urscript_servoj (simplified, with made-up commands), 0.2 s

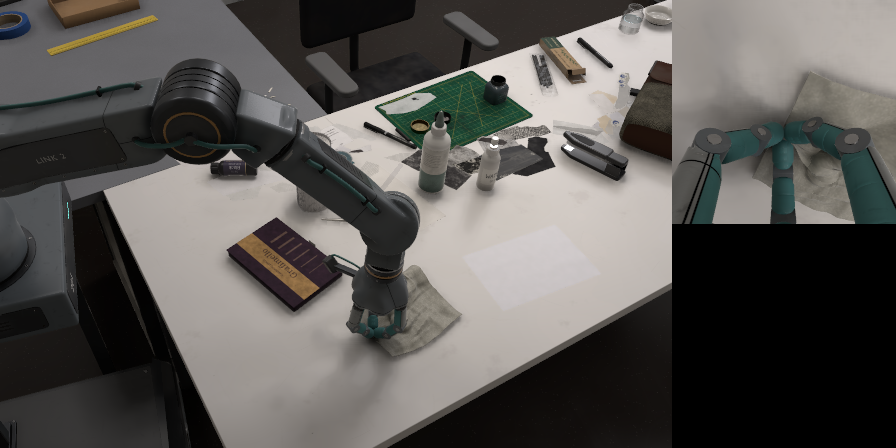R joints 18 68 66 -18 57 -46, 640 -203 751, -6 -2 -100, 97 24 -6, 1, tips 0 -9 144, 8 4 143, -7 3 143. Torso joints 519. Camera 373 -811 1683, 22 66 -71, 95 -31 0
servoj([0.3223, 1.1888, 1.1588, -0.3115, 0.9868, -0.7982])
rq_move(252)
set_thumb([0.000, -0.009, 0.144])
set_index([0.008, 0.004, 0.143])
set_middle([-0.007, 0.003, 0.143])
set_torso([0.519])

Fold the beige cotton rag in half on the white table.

servoj([0.3270, 1.1675, 1.1839, -0.3133, 0.9929, -0.7962])
rq_move(255)
set_thumb([0.000, -0.002, 0.140])
set_index([-0.001, -0.001, 0.137])
set_middle([0.002, -0.001, 0.138])
